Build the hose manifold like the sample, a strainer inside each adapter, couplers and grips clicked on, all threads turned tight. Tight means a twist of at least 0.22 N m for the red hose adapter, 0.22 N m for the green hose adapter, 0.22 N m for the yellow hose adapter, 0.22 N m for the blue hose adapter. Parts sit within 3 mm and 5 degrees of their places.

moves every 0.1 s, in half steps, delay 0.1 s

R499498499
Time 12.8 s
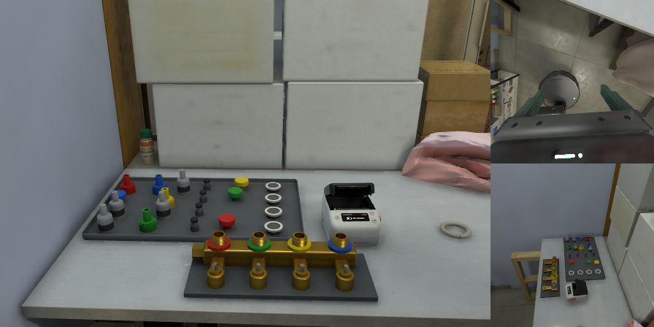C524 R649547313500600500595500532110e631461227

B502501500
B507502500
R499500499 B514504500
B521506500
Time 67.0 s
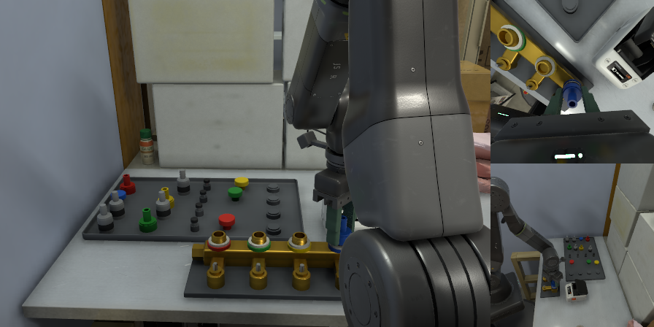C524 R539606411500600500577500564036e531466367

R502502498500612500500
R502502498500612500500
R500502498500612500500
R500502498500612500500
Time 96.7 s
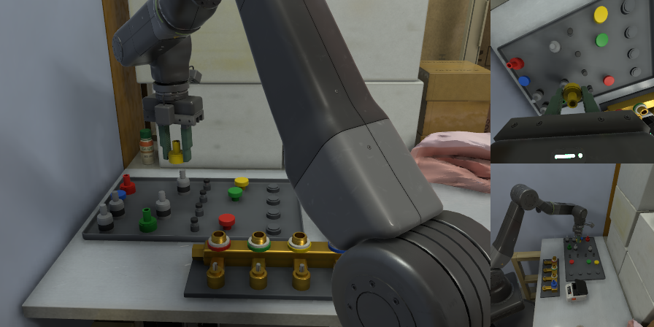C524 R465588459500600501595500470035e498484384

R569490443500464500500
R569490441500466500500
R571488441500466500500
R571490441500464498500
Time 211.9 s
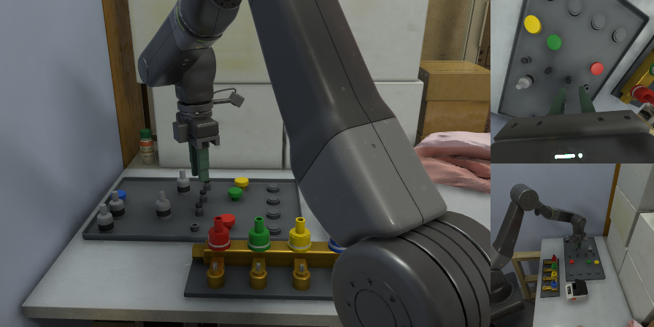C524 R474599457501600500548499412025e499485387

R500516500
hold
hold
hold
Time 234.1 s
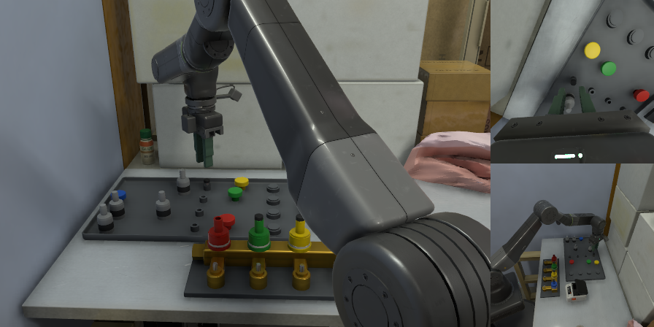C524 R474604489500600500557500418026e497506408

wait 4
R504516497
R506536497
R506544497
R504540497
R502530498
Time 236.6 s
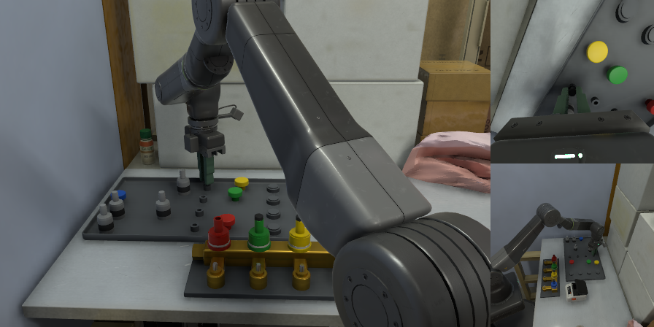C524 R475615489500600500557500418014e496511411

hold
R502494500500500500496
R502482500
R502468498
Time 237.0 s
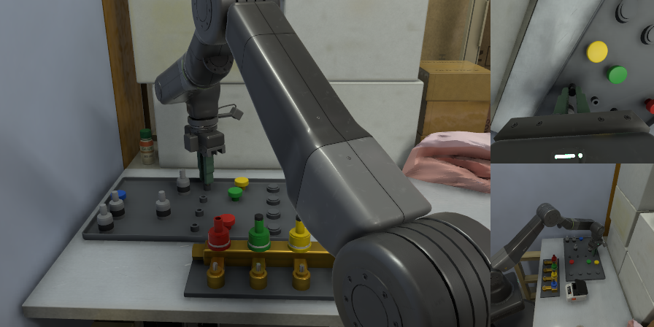C524 R475615489501600500557500418013e496511411

R500456498
R501436496
R503414491
R504402477
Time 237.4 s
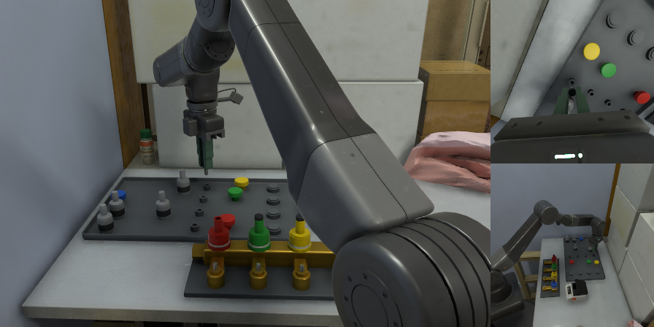C524 R475603488500600500557500418013e497506408

R507406458
R511424435500498500500
R515450412
R515472400
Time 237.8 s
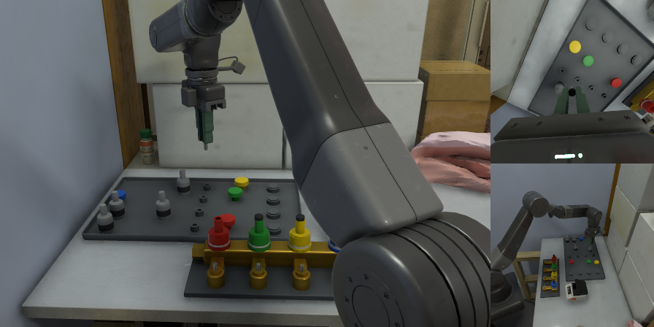C524 R476585478500600501557500418013e501492398

R517482396
R519486395498498500500
R518488393
R516488394
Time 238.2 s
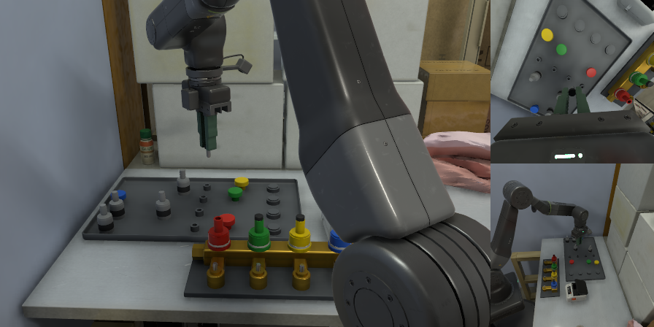C524 R480581455500600500558500419013e506478381

R517490396
R519494395500498500500
R519500395
R517510398
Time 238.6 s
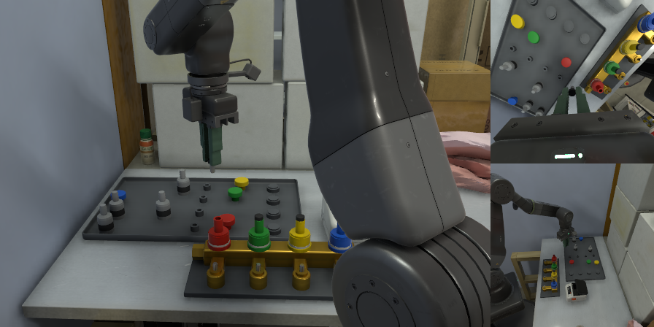C524 R484580432500600501559501419013e513468365

R516524406
R512534427498498500500
R507540460
R504534485
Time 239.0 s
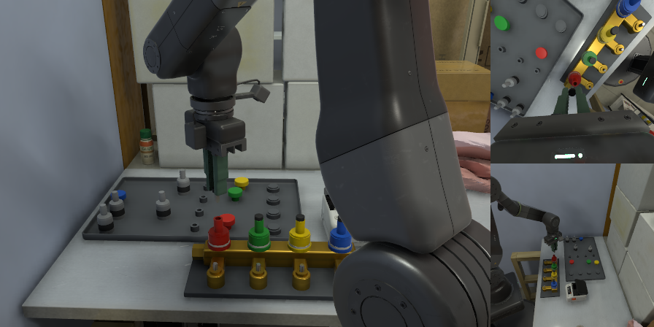C524 R486586414500600500559500420013e517464354

hold
R500502498
hold
hold
R502504500504500501500
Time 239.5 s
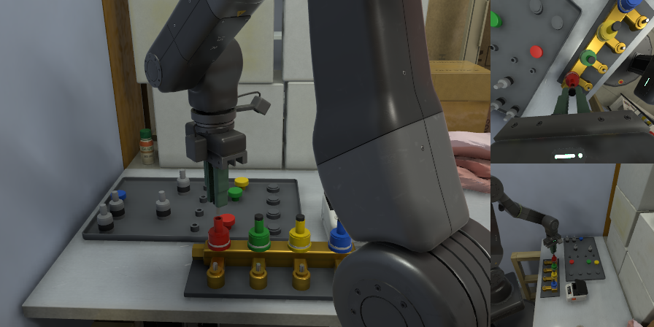C524 R487589413500600500559500420013e515464355

R502508500507500505500
R502506500
R502504500
R500506500
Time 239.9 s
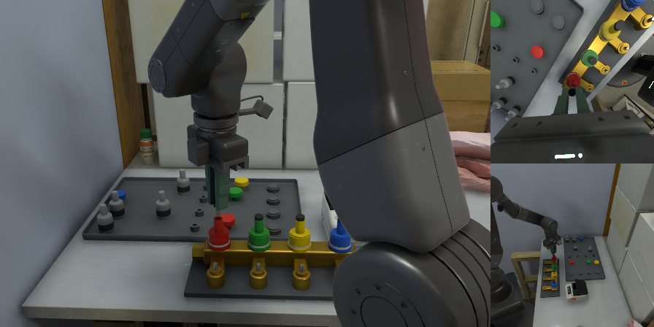C524 R487591413498600503559504420013e515464355

R500508500
R500508498
R502508498
hold
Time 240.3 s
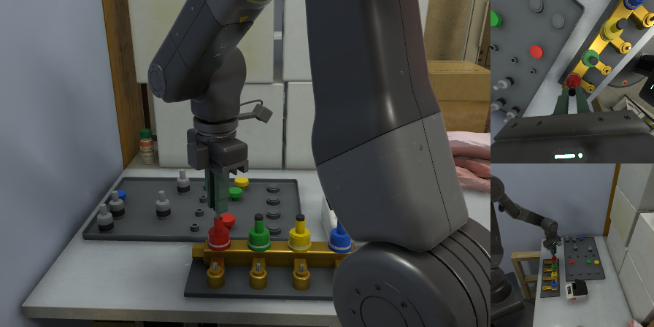C524 R487593413498600503559504420013e514465356

hold
hold
R500506500
R500512500
R500514500
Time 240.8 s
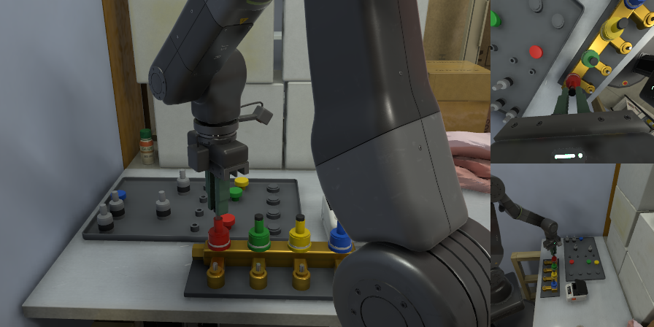C524 R487594413498600503559504420013e514465357

R500512500
R500510500
hold
hold
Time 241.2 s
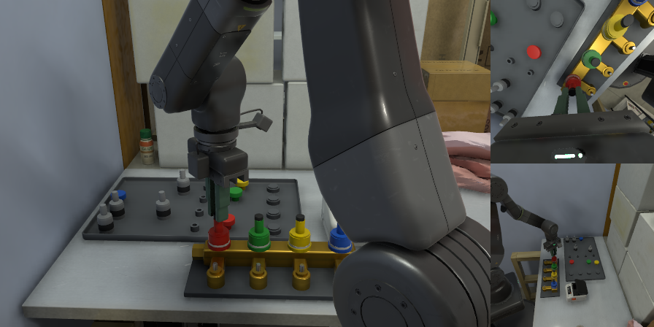C524 R487596413498600503559503420013e512466358

hold
R500500500502500502528
hold
R500500500500500500500
R502500498
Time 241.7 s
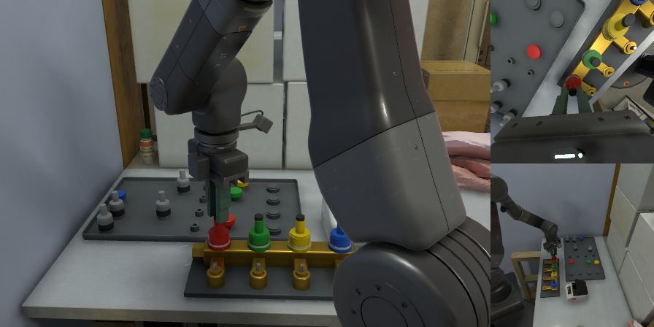C524 R486597413497600504559505420028e512466358

hold
hold
R502484500
R502460500
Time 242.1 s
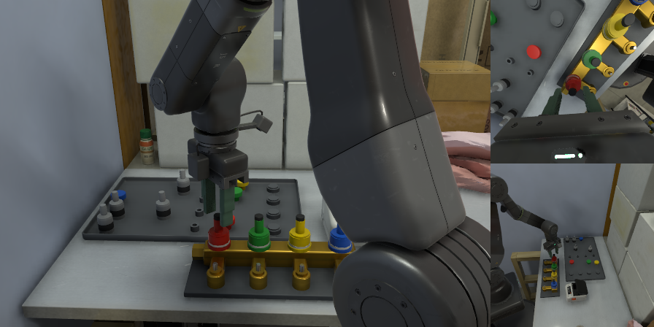C524 R487596413498600503559504420041e512466358

R497440505
R487434517
R474448535
R455472558498498498500
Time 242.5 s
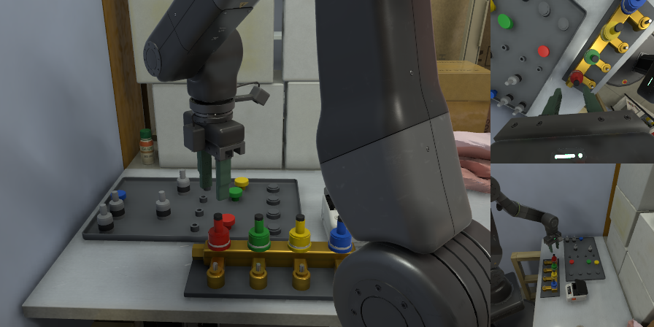C524 R484584416497600503559504420041e517463353

R444494575
R441510579
R442520577500500498500
R444524577500498498500
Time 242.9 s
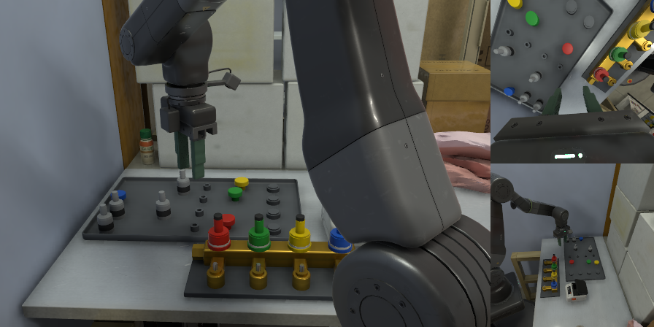C524 R472583432499600502560502420041e509468363

R444530575
R445536572500500500500
R451544567498500500500
R457556558498498500500
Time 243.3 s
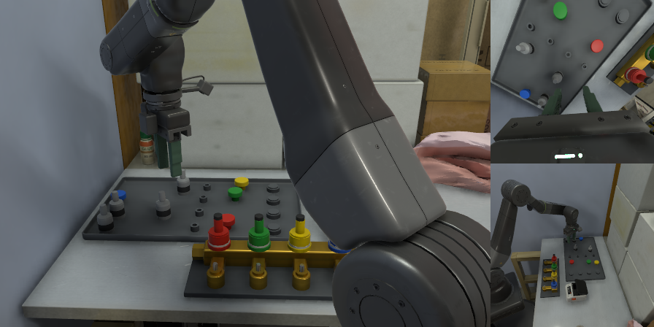C524 R460591448500600501561500421041e497480378

R469558542500498500500
R485552519
R497534505
hold
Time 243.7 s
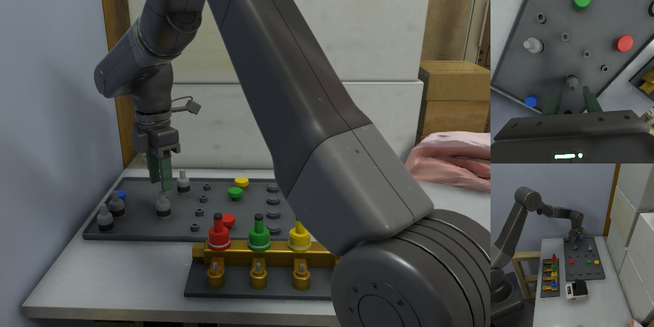C524 R454602456501600500562499421041e489491388

hold
R502498498
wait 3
R504498497
hold
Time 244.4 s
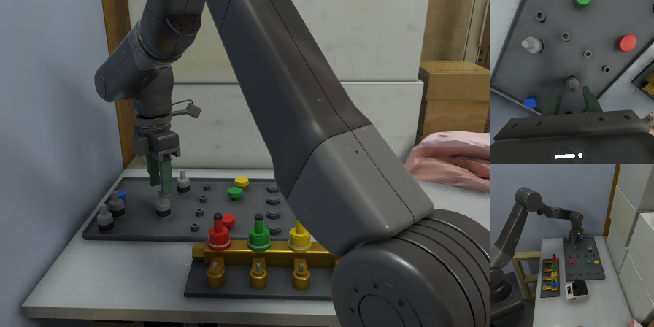C524 R454604456500600500562500421041e488492388

hold
hold
R502520500
R502542500
R502554500
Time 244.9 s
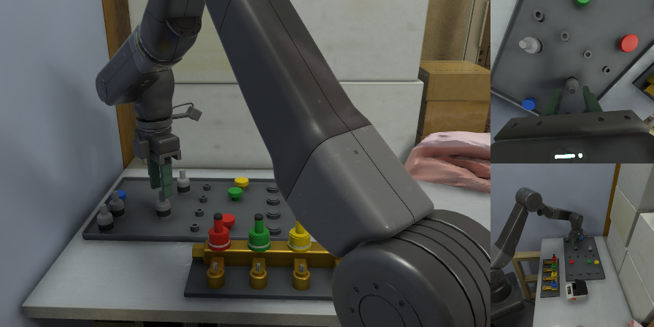C524 R454607456500600500562500421041e488492389

R502550498
R502538498
R500524500
R502512500
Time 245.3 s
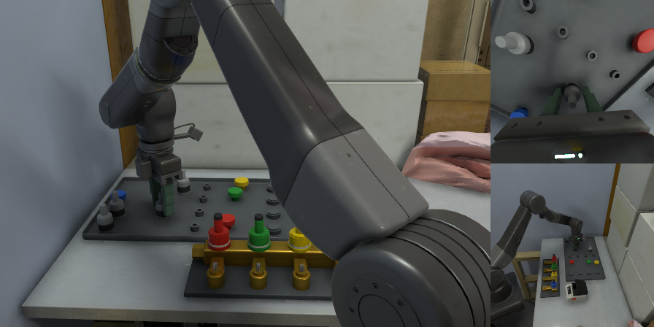C524 R454617456500600500562500421041e485498392

hold
hold
hold
R500498498500500500460
hold
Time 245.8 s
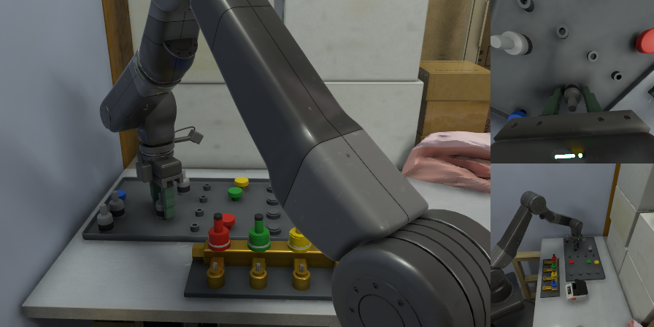C524 R454618456500600500562500421041e485499393

hold
hold
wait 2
R502484500
R502456500
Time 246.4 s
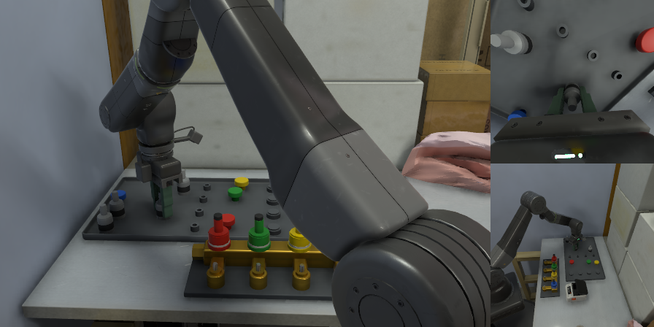C524 R454618456500600500562500421028e485499393

R504428497
R507410495
R519402491
R534404484
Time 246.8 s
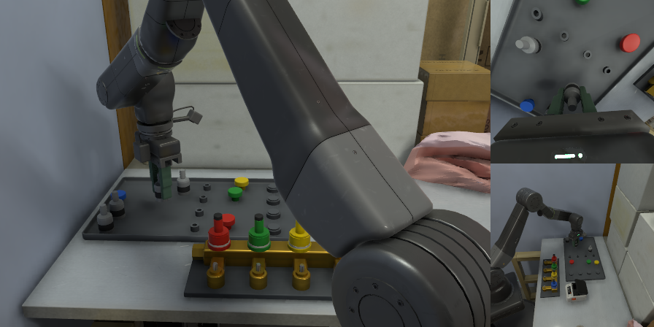C524 R454604456500600500562500421028e489492388

R552420473
R570446460
R583466453
R591480452
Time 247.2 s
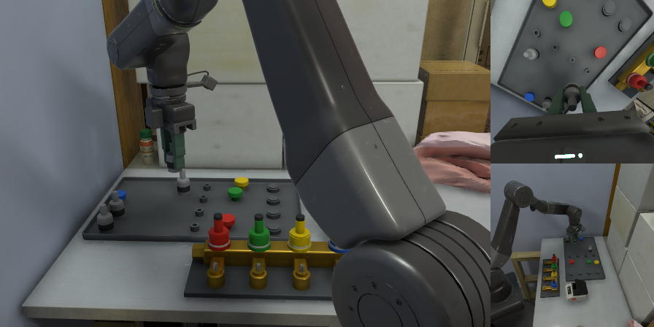C524 R465587450500600500562500421028e499479379

R593486452
R593488450
R591488450
R591488450
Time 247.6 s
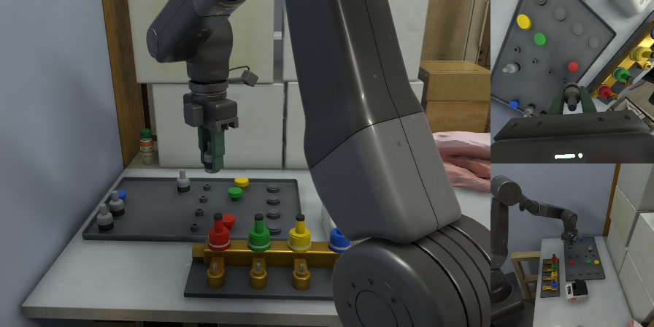C524 R485584440500600500562500421028e511470370

R591490450
R593490450
R593490450
R591494450
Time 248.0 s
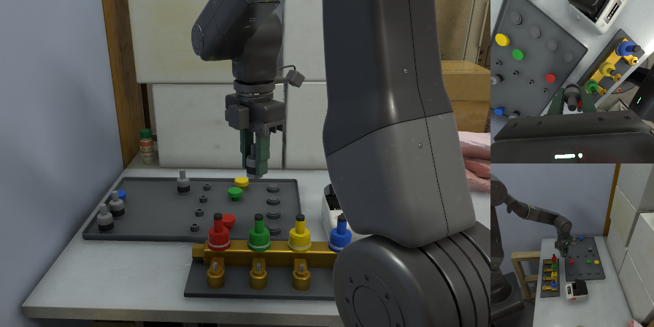C524 R505582429500600500562500421028e522464359

R591498450
R591502450
R587510453
R582522456
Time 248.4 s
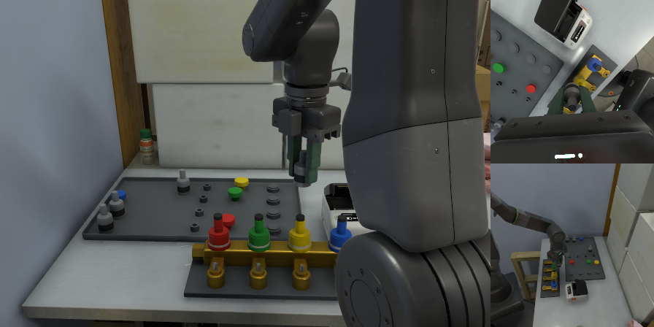C524 R525582418500600500562500421028e531461349

R563532467
R535540482
R513534492
R504516497
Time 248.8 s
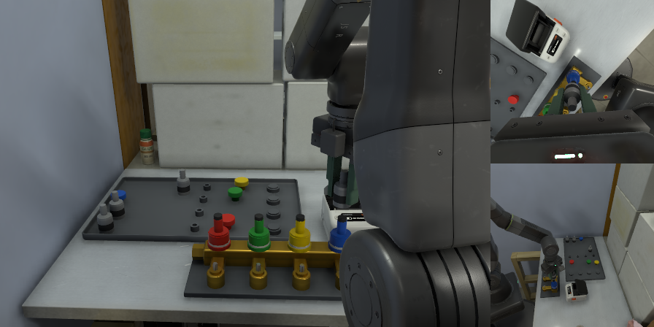C524 R539588411500600500561500421028e534461349

hold
hold
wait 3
R498500500
hold
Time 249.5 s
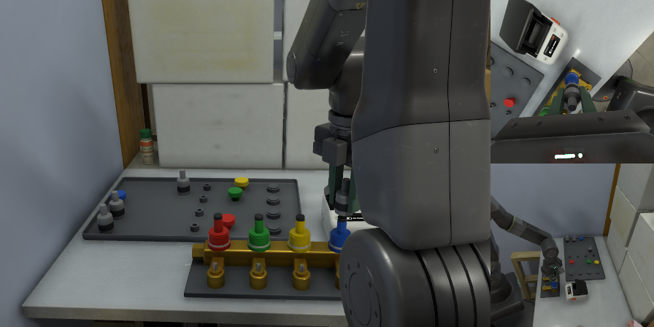C524 R539590410500600500562500421028e534461351

R498500500
hold
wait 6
R500504498
R500510498
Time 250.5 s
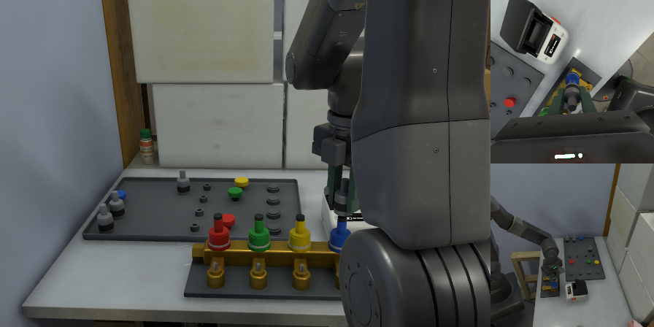C524 R539591411500600500562500421028e534461351

R500514500
R500514500
R500516500
R500518498
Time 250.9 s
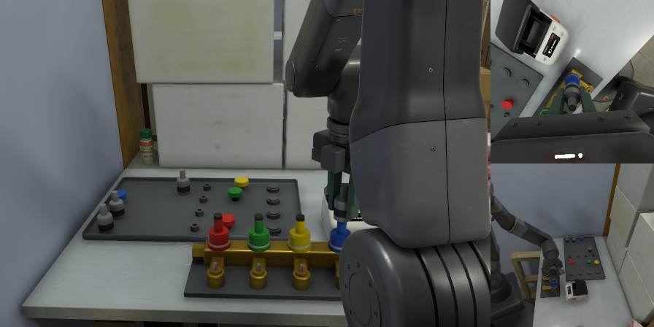C524 R539594411500600500562500421028e533462354

R500518498
R500518498
R500520500
R500520500
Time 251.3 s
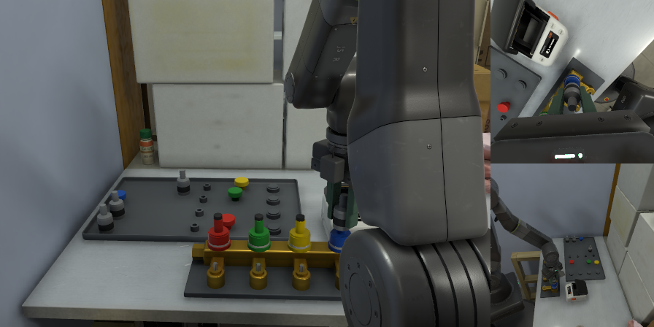C524 R539598410500600500561500421028e532463358

R500518500
R500516500
R500520500
R500528498
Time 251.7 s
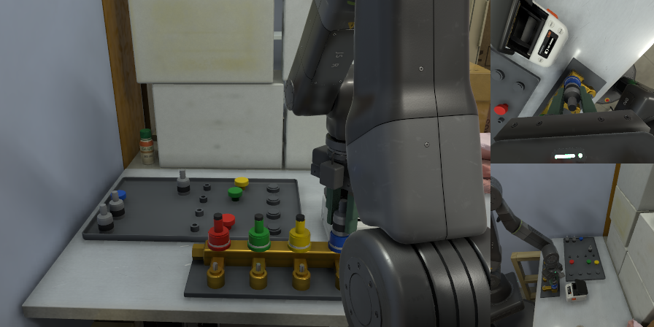C524 R539600411500600500562500421028e532464361

R500534498
R500540500
hold
R500540500
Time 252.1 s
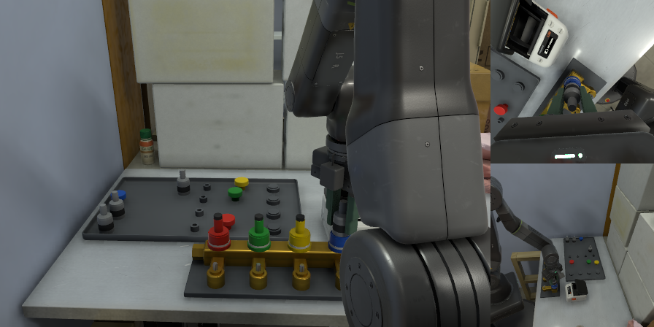C524 R539601410500600501561500421029e532464362

hold
R500536500
R500526500
R500512500
R500502500
R500494500
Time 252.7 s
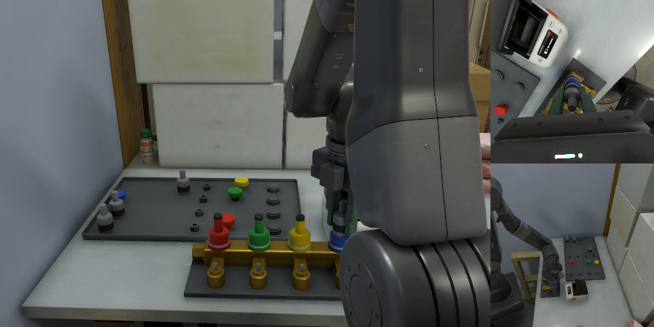C524 R539601410501600501561500421028e532464361

R500492500
hold
hold
R500492500498500500512
hold
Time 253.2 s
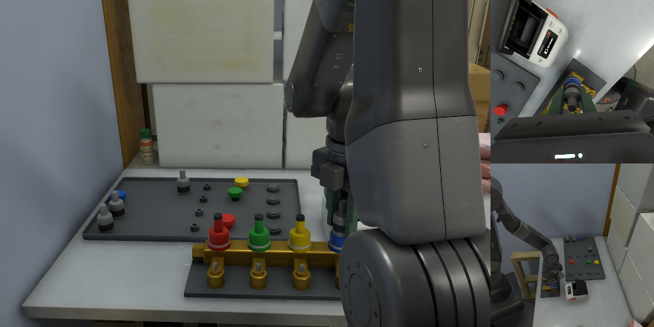C524 R539601410501600501561500421028e532464361

hold
hold
hold
hold
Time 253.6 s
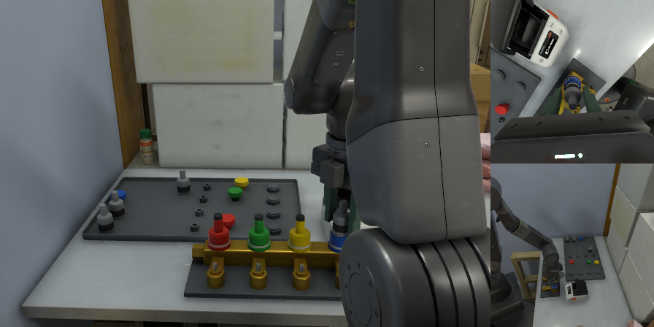C524 R539600411500600500561500421040e532463361

R500486498
R500460498
R498432500
R493412505
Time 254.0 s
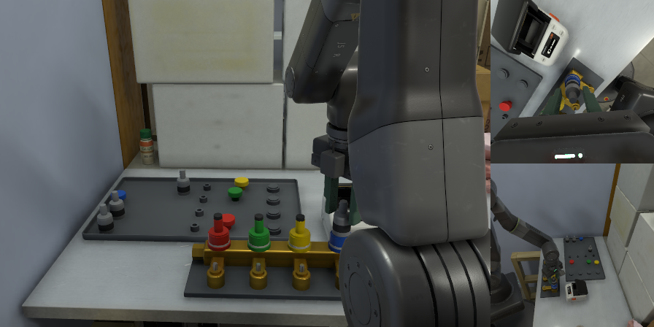C524 R539594411500600500561500421040e533462356

R481408518
R463416533
R446438550
R434466562
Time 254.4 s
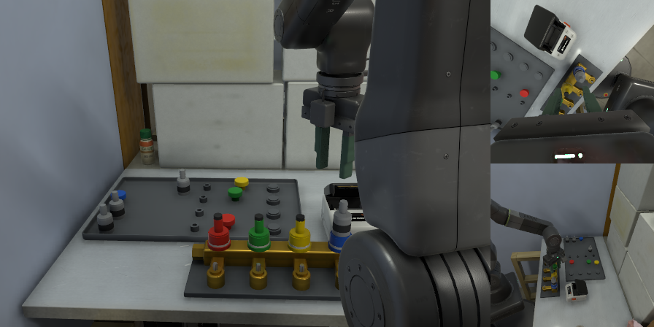C524 R533575416500600500561500421040e535459343

R427492569
R425508572
R427518569
R426522567502498502500
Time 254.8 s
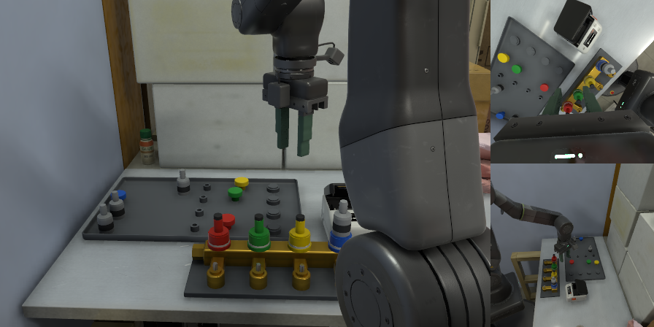C524 R517573431501600499561499421040e529462354

R426522567
R429522569
R429524569
R426524567
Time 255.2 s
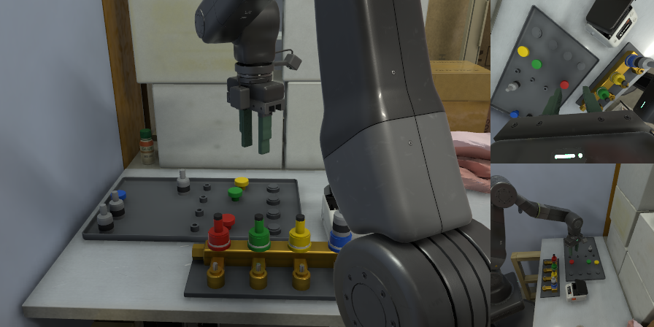C524 R501578447500600500562500422040e519468369

R428524565
R428524567
R430526567
R430528567
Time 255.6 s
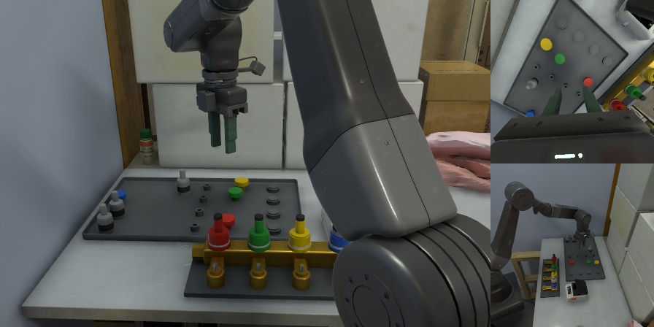C524 R485584462500600500562500422040e509478383

R430532565
R432536564
R433542560500498500500
R438550555
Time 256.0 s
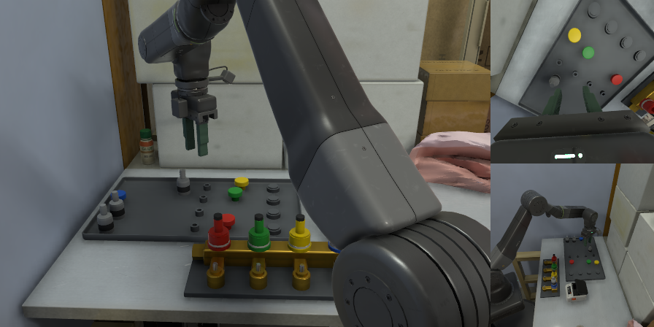C524 R469592477501600500562499422040e499492396

R454552542
R478548524
R493532507502500502500
R500514500
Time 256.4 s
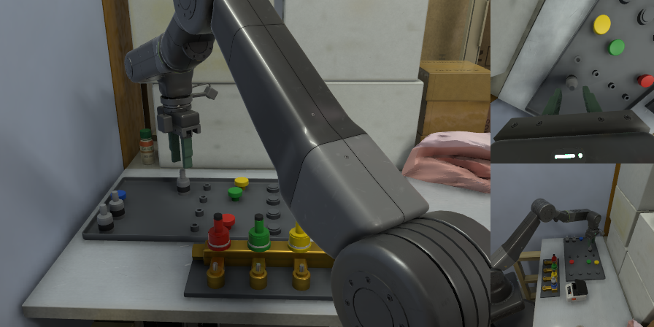C524 R461603485501600499563499422040e491507405

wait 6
R502498498
hold
hold
R502518498
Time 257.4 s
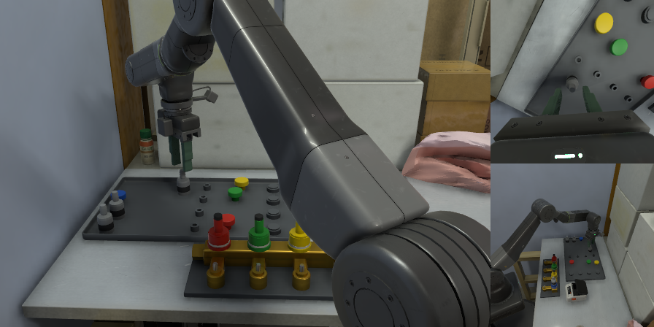C524 R461604484500600500563500422040e491507405

R502542498
R502554500
R502550500
R502538500
